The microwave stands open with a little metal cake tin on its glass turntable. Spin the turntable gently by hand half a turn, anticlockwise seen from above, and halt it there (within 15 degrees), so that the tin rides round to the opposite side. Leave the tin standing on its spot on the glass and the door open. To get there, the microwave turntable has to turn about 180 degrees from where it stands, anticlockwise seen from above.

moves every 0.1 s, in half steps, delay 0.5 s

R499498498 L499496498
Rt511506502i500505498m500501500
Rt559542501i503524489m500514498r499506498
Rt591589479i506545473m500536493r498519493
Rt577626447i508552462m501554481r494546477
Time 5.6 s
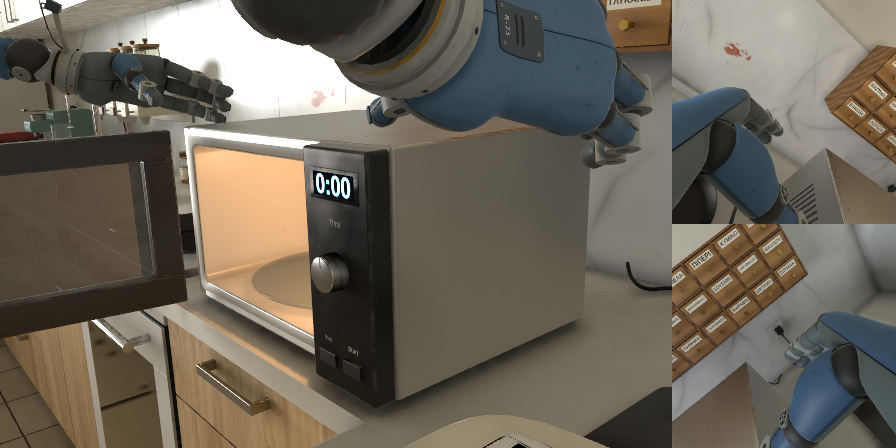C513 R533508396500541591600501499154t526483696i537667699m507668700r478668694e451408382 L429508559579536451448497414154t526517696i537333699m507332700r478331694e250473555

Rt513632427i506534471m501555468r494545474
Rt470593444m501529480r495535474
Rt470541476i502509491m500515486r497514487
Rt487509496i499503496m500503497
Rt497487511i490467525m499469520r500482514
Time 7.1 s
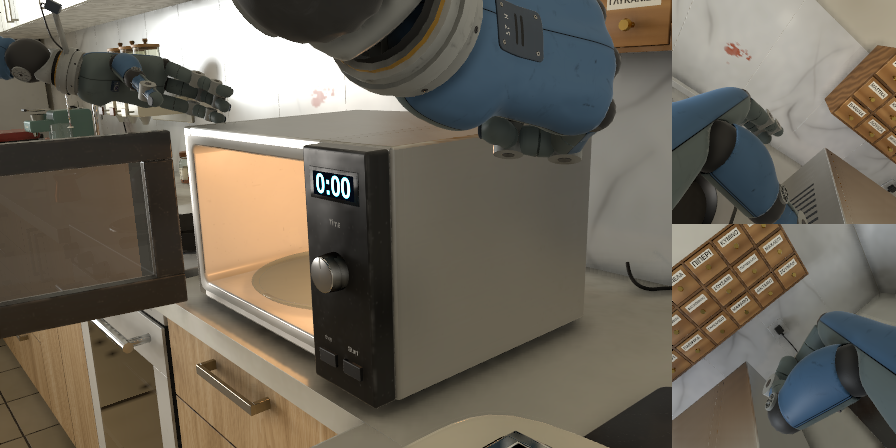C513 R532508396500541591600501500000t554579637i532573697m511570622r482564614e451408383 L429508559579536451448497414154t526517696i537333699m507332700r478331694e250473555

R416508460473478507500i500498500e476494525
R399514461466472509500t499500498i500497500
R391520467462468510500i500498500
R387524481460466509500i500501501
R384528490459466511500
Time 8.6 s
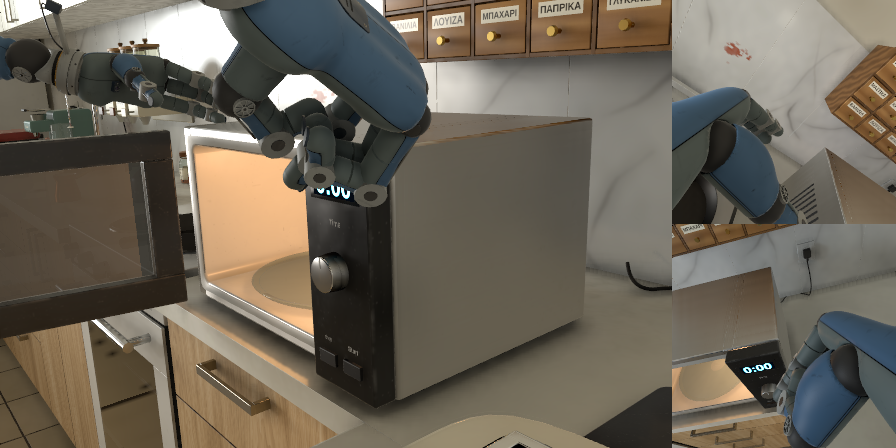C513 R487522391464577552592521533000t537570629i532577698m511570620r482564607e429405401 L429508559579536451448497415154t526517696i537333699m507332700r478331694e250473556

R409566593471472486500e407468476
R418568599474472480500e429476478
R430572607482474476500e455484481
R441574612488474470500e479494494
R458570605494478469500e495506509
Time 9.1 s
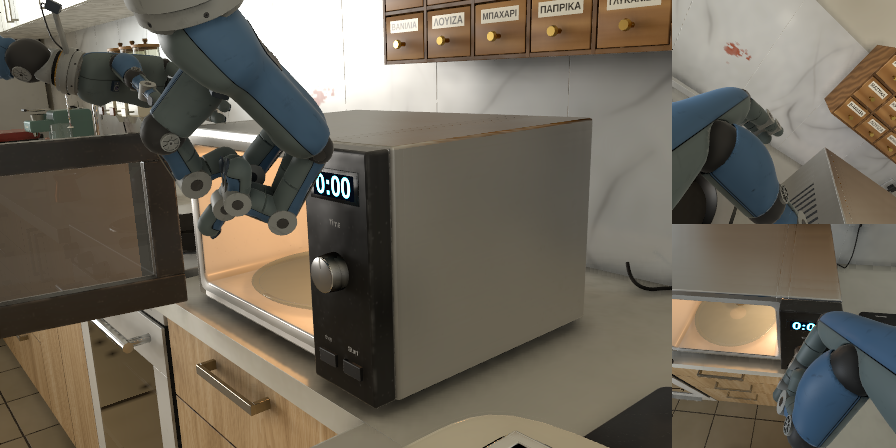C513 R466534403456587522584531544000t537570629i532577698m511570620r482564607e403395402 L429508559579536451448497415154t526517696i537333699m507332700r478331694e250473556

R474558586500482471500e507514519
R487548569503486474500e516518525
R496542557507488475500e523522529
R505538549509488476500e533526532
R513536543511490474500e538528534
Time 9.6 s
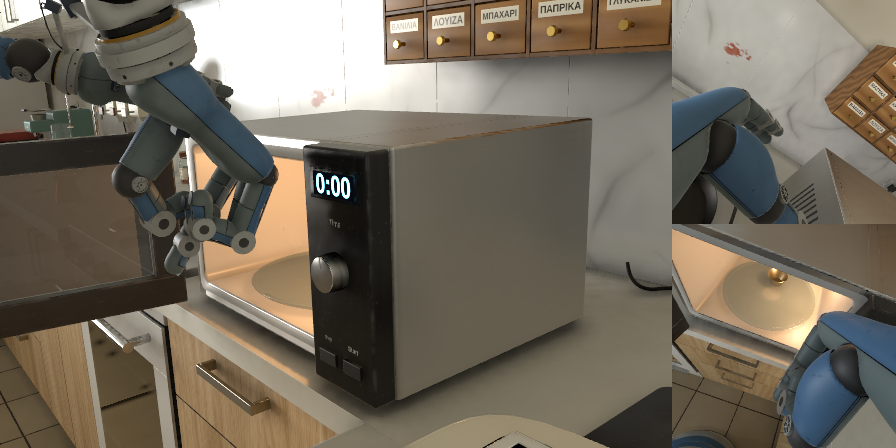C513 R452549422467594500579528554000t537570629i532577698m511570620r482564607e389391398 L429508559579536451448497415154t526517696i537333699m507332700r478331694e250473556

R520534541513490475500e546532536
R528536539514490471500e555540542
R541540541518490466500e568554553
R548538536519490462500e571562557
R549532526519492464500e570562553
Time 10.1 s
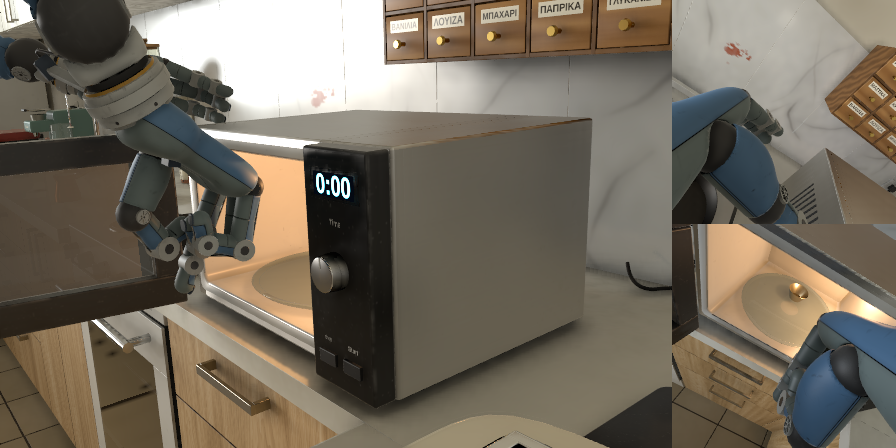C513 R451559435484599498577514562000t537570629i532577698m511570620r482564607e391393402 L429508559579536451448497414154t526517696i537333699m507332700r478331694e250473556

R541522516514494473500e559552540
Re541534524
R515504500507498491500
hold
hold
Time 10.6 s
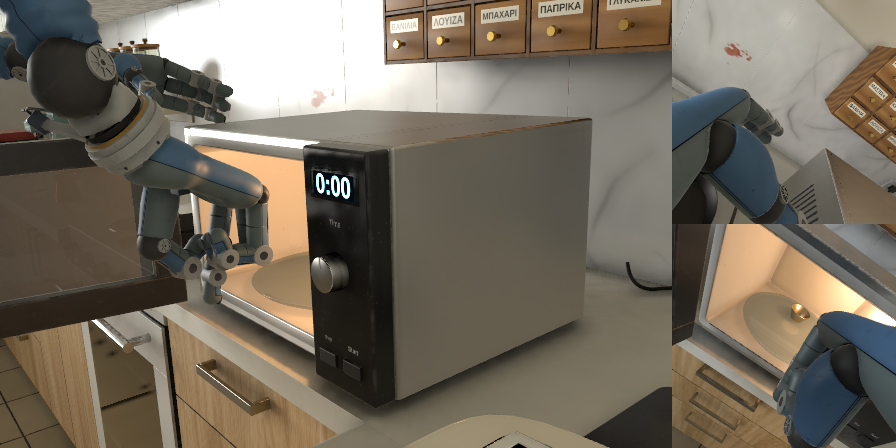C513 R458566444503600507573493568000t537570629i532577698m511570620r482564607e400400409 L429508559579536451448497414154t526517696i537333699m507332700r478331694e250473556

hold
hold
R506498523503500497500e518504497
R511498551506498493500e540508491
R515498587511494491500e566514487
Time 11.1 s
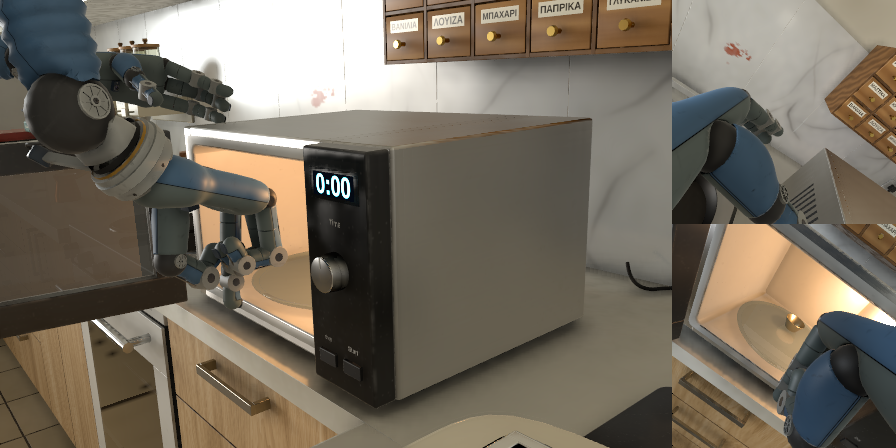C513 R462568446512599512570483570000t537570629i532577698m511570620r482564607e407405414 L429508559579536451448497414154t526517696i537333699m507332700r478331694e250473556

R518500613514492487500e587524487
R519498630517492484500e603536488
R522500637519492483500e616548485
R523500639521492483500e627562484
R524502636521490483500e621574492
R522506627519490485500e613582497
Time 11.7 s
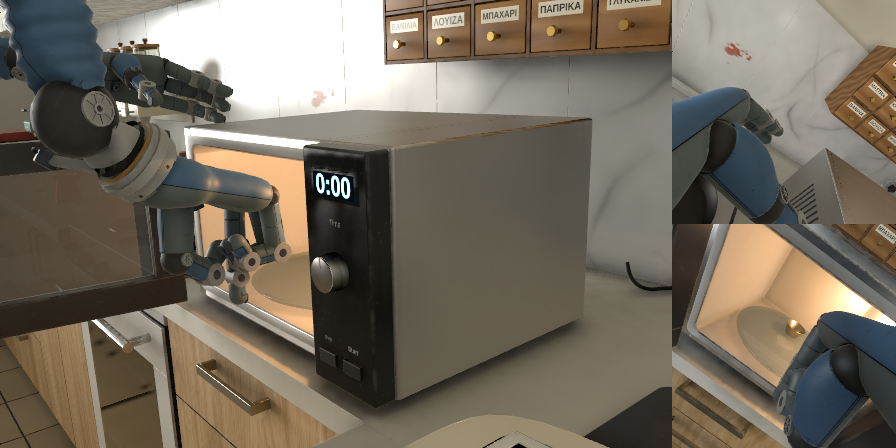C513 R464568452514598515569479570000t537570629i532577698m511570620r482564607e412406413 L429508559579536451448497414154t526517696i537333699m507332700r478331694e250473556

R522508614518492486500e589582509
R516512592515494490500e564574518
R512516568513494491500e539564524
R506520539510496494500e526554524
R503522518e519546522
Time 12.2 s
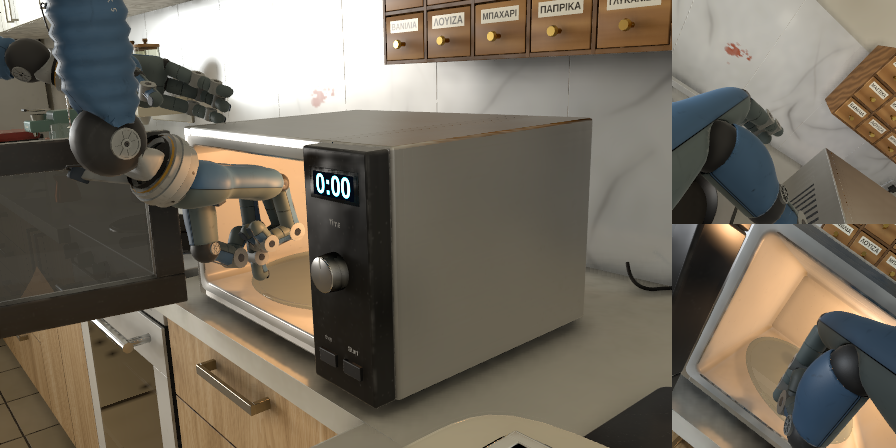C513 R468569479523594525562466571000t537570629i532577698m511570620r482564607e430414410 L429508559579536451448497414154t526517696i537333699m507332700r478331694e250473556

R501518504
hold
hold
hold
R496506486499502502500
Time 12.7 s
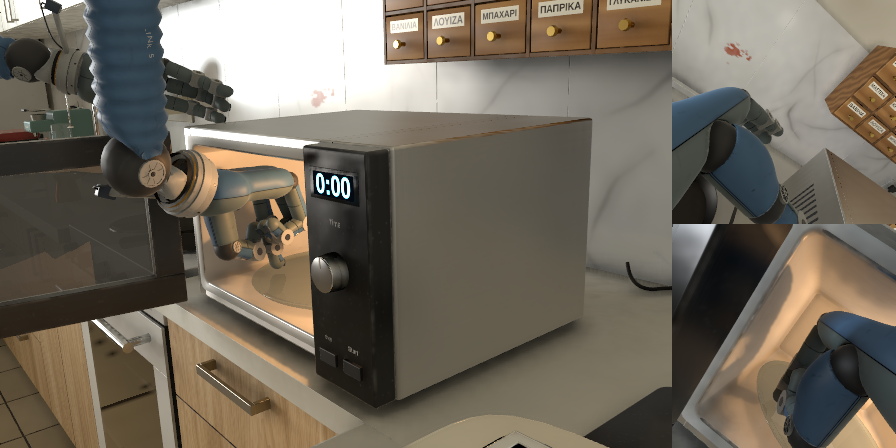C513 R472572498529590534556456570000t537570629i532577698m511570620r482564607e442427413 L429508559579536451448497414154t526517696i537333699m507332700r478331694e250473556

R493506475498506501500
R488506453495510503500
R487504434495516505500
R495504415495520505500
R501506407495524505500i499499500
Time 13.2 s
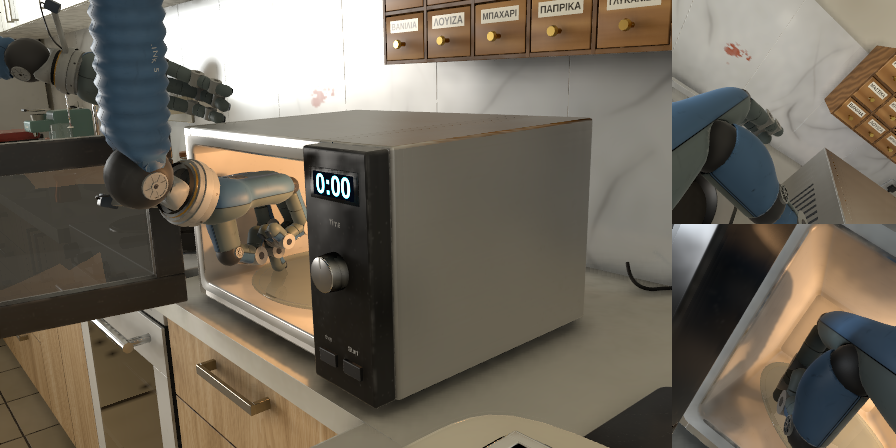C513 R472573498529589536556454569000t537570629i532577699m511570620r482564607e443428414 L429508559579536451448497414154t526517696i537333699m507332700r478331694e250473556

R513506402495526505500
R523506403495526505500
R535508406495526503500
R546508411495526503500
R556508418496526501500
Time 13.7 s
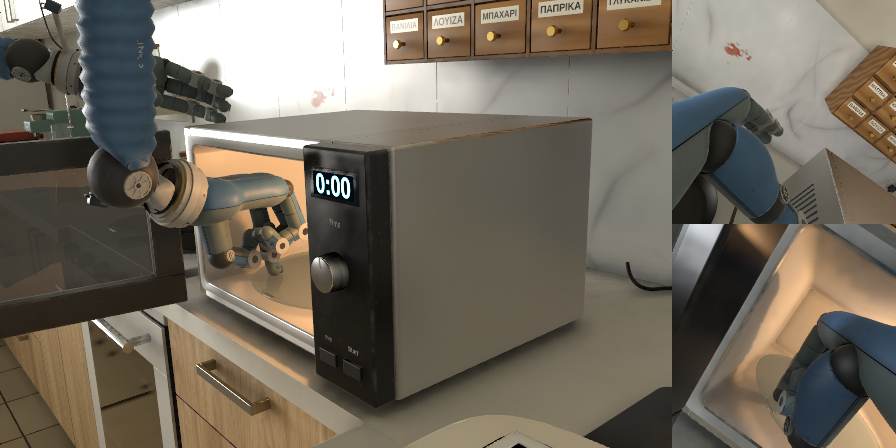C513 R470573491530590533561456566000t537570629i532577699m511570620r482564607e441426413 L429508559579536451448497415154t526517696i537333699m507332700r478331694e250473556

R565508425496526501500i499500500
R568508436496526501500
R564510450496522501500
R552508463496518501500
R538508475498512501500
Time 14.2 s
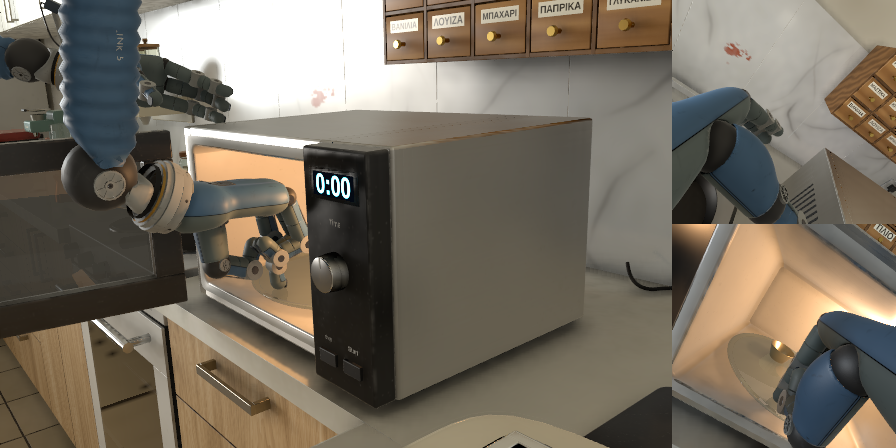C513 R475573474533591527572458555000t537571629i532576698m511570620r482564607e443424410 L429508559579536451448497415154t526517696i537333699m507332700r478331694e250473556

hold
R509508490498504499500i500498499 L499496496
hold
Ri500496499
Ri500497499
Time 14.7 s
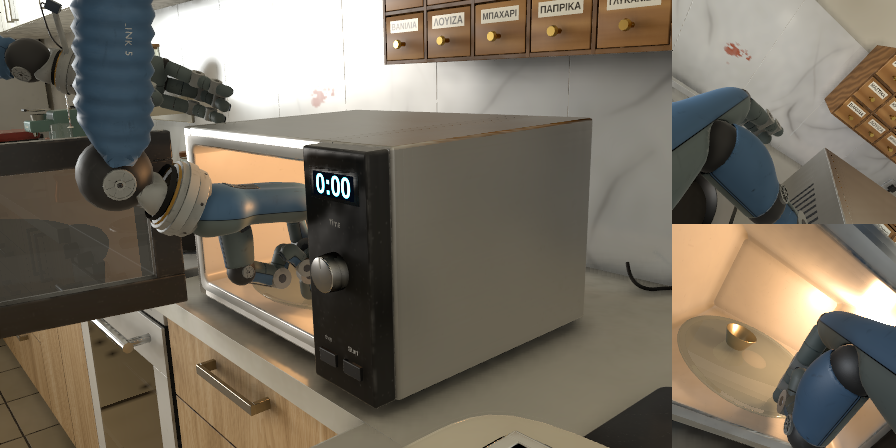C513 R487573463536591521579458544000t537571629i532576698m511570620r482564607e446423406 L429508559579536451448497414154t526517696i537333699m507332700r478331694e250473556

Ri500496499
R500506494i500498499
R500496494i500499499
R497482497i500499499
R480476505499494502500i499501500
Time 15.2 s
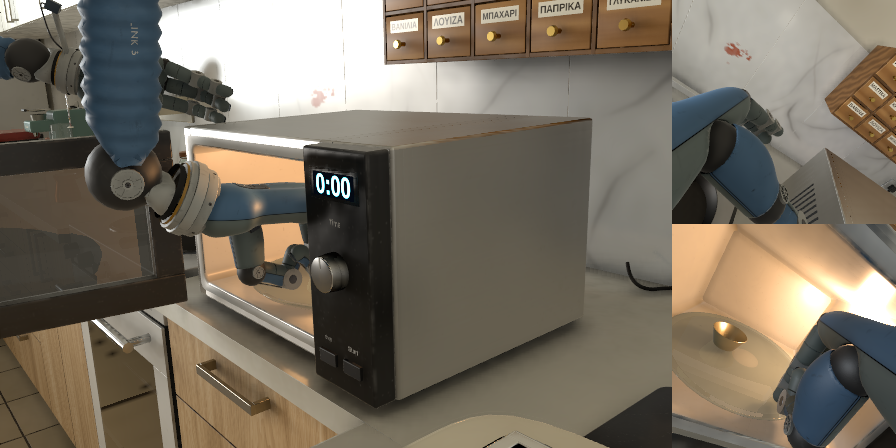C513 R490573461537591520581458542000t537571629i532576698m511570620r482564607e447423406 L429508559579536451448497414154t526517696i537333699m507332700r478331694e250473556

R460474516500488500500
R436480534500480500500i500502501
R423488553500476500500
R421494573500470500500i500501500
R426496591500468500500e480510526
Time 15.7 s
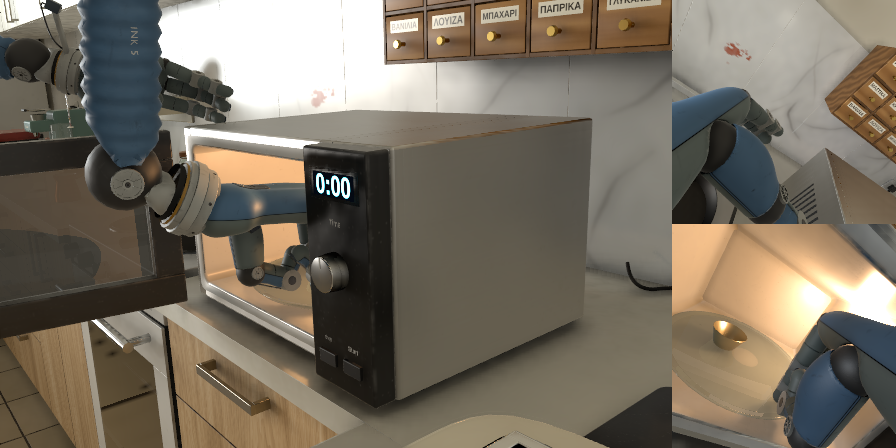C513 R490573461537591519581459542000t537569629i532576698m511570620r482564607e446422406 L429508559579536451448497414154t526517696i537333699m507332700r478331694e250473556

R441496606502466499500
R458496613503466497500
R475500611505466497500
R492502602507470496500
R502508575507476498500
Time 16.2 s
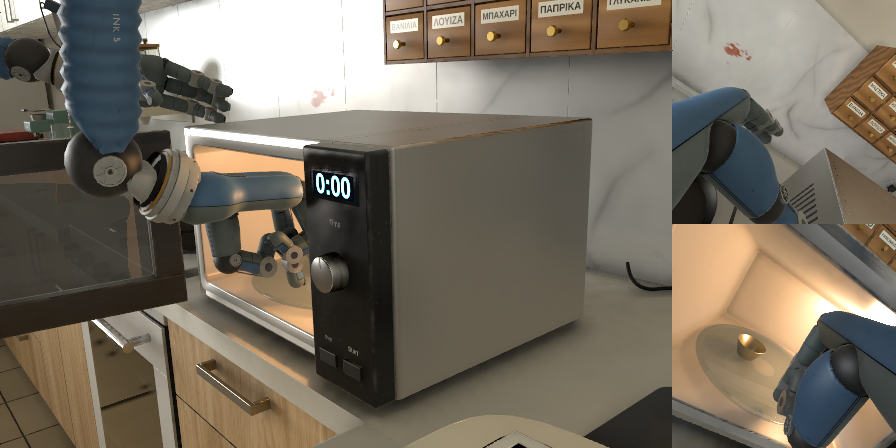C513 R479569468534591523575459551000t537570629i532577699m511570620r482564607e441419407 L429508559579536451448497414154t526517696i537333699m507332700r478331694e250473556

R507514550507484498500
R506520524
R502522507
R498516491502502501500
R496508476500506500500
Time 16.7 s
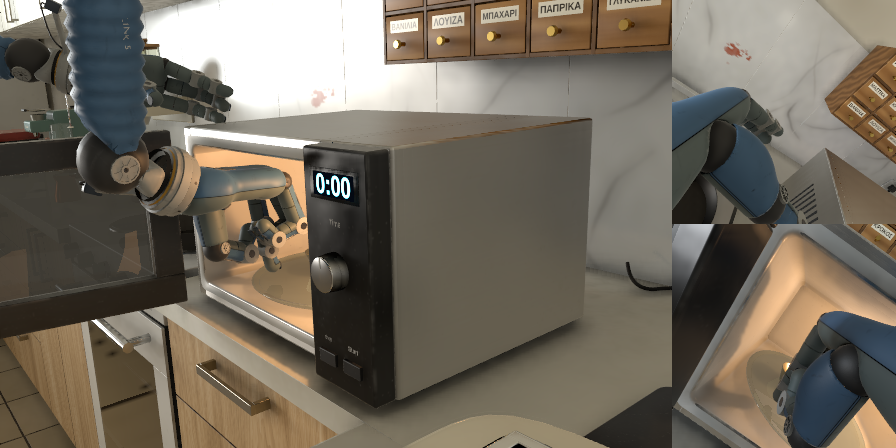C513 R471570490530590530562457566000t537570629i532576698m511570620r482564607e439422412 L429508559579536451448497414154t526517696i537333699m507332700r478331694e250473556

R493506450497512503500i499502501
R494506426496518505500
R503506407496524505500i500501500
R513506396495528505500
R528506394495530503500
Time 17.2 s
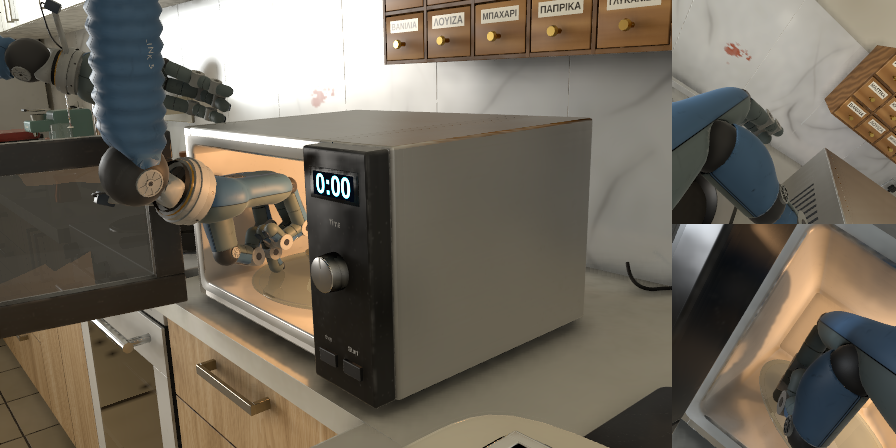C513 R471573496529589534557455568000t537570629i532577698m511570620r482564607e442427414 L429508559579536451448497414154t526517696i537333699m507332700r478331694e250473556

R542506395495530503500
R555506401495530503500
R567506411496530501500i499502501
R572506423498528501500
R570508437498526501500
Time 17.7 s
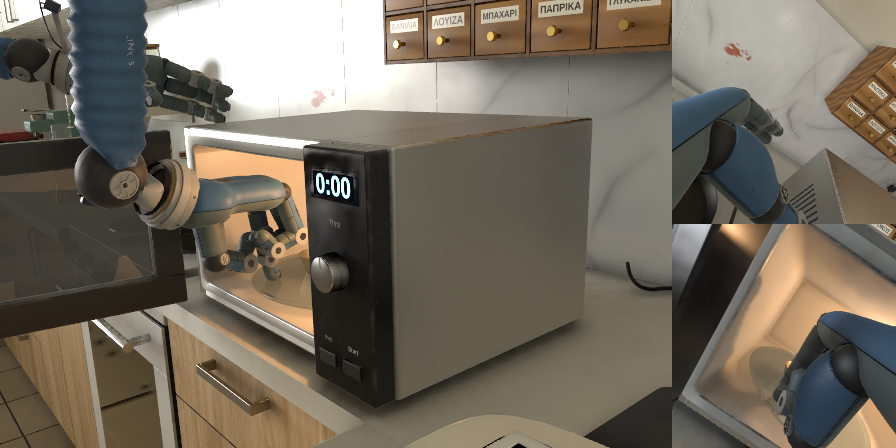C513 R471573483531590530566457561000t537570629i532577698m511570620r482564607e442424411 L429508559579536451448497415154t526517696i537333699m507332700r478331694e250473556

R556508456498520501500
R542508470i500499500
R524508482496508499500
hold
hold
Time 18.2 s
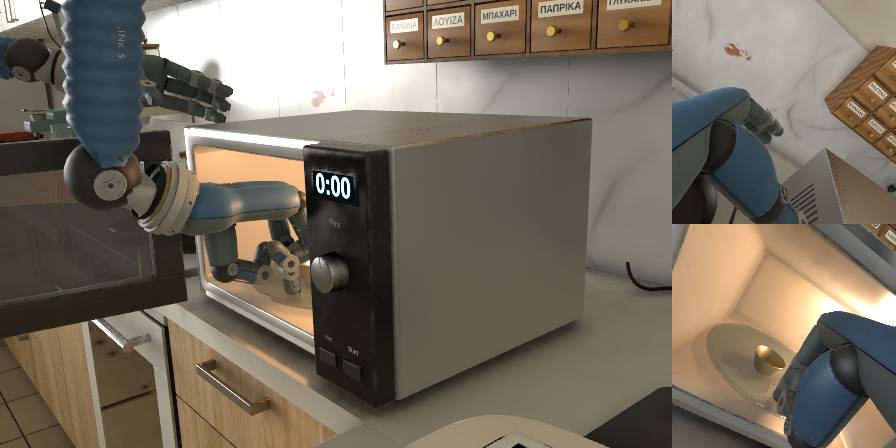C513 R482573466535591523577458548000t537571629i532577699m511570620r482564607e446423407 L429508559579536451448497414154t526517696i537333699m507332700r478331694e250473556

Ri500498499
hold
Ri500498499
R500504494
R500492494
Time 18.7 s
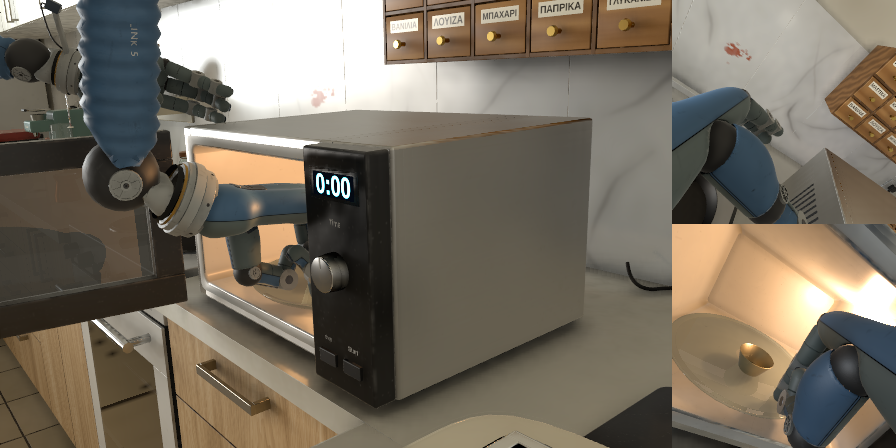C513 R488573462536591520580459543000t537571629i531578699m511570620r482564607e447423406 L429508559579536451448497414154t526517696i537333699m507332700r478331694e250473556

R496480491i500499500
R480474484499504502500e488478490
R459470476499506502500i500499500
R431474464499512504500i500501500
R412480452499516504500
R399486445498520506500i500501500
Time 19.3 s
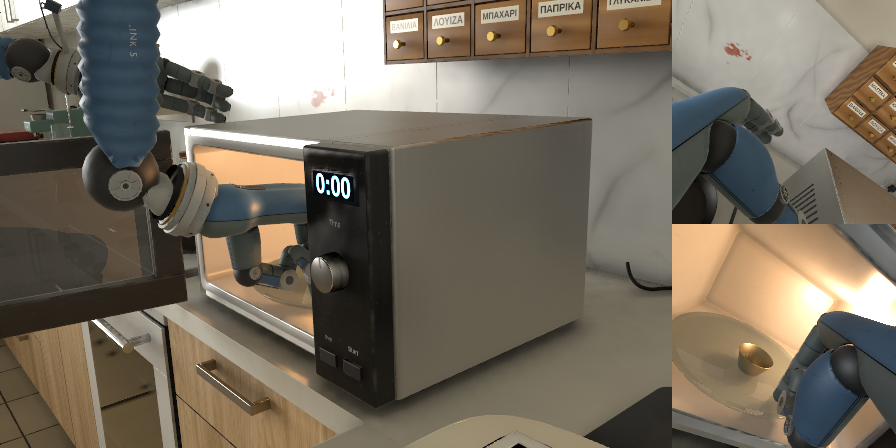C513 R489573462537591519580459543000t537570629i532577698m511570620r482564607e446422406 L429508559579536451448497414154t526517696i537333699m507332700r478331694e250473556

R393492439496524505500i500499500
R391496436496524507500i500498500
R393498437496524507500i500499500e477506523
R404498442496522507500e508516508
R420500451496518507500e520520504
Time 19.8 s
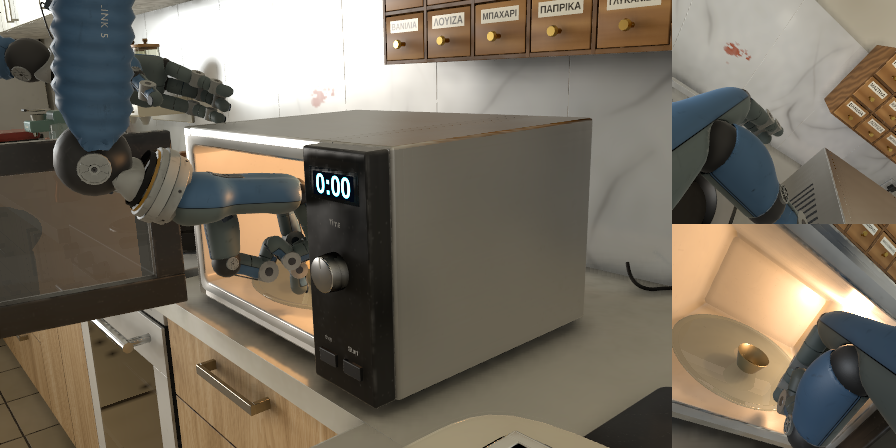C513 R479568457536592517584460538000t537571629i532577698m511570620r482564607e440417406 L429508559579536451448497415154t526517696i537333699m507332700r478331694e250473555

R447500466496514505500i500499500e516516502
hold
hold
hold
Ri500499500
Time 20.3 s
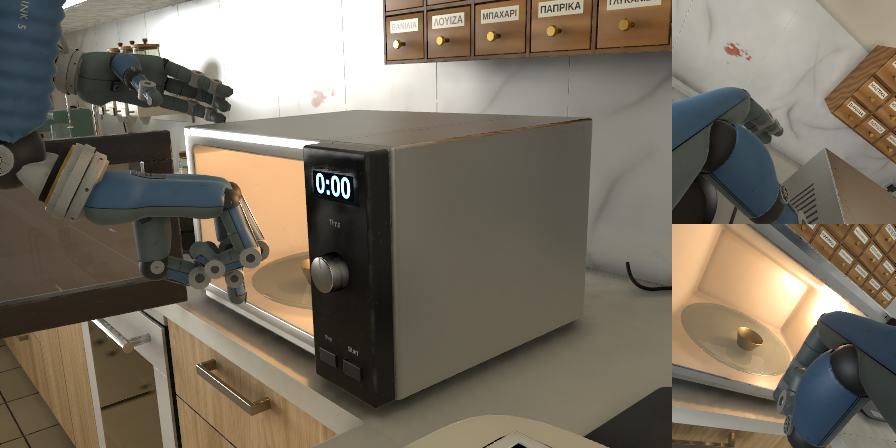C513 R460567446535593511589463526000t537571629i532578699m511570620r482564607e434417410 L429508559579536451448497415154t526517696i537333699m507332700r478331694e250473556

R499498496
Ri500499500
hold
R497496495
R498496493
